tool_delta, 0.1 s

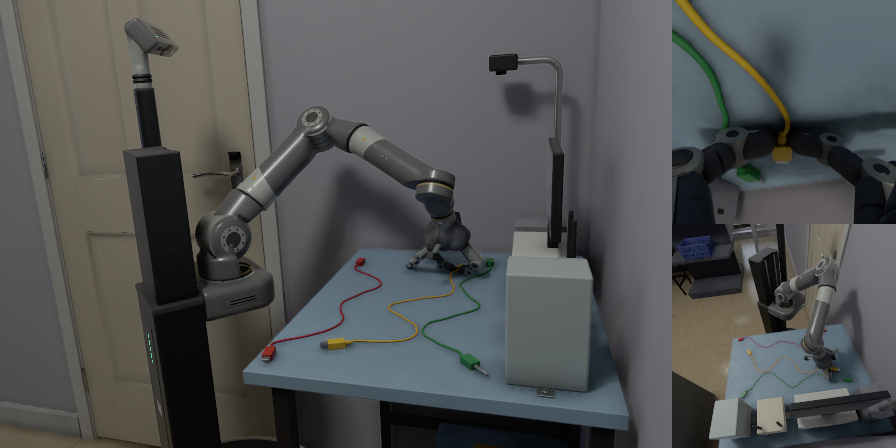R 292 498 1424, 26 89 38, -77 -5 64, 13, tips 0 -21 158, 30 125 156, 0 16 160, -30 118 163. Camera 505, -1 24 97, 100 6 0

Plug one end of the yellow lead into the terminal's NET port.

R501500502500500500487t500515492i500495504m500476485r500508493
